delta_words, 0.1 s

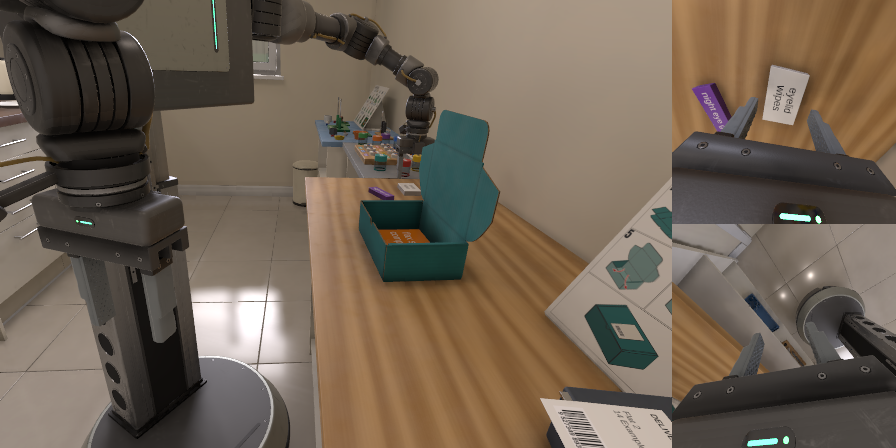R -182 225 287, 0 100 0, -96 0 28, 60. L 260 309 1173, 0 100 0, 100 0 9, 70. Base. Camera 366, 2 39 92, 100 -5 0

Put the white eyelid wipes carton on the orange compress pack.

R right 0 L left 1 down 36 tipaway 0 B500500500
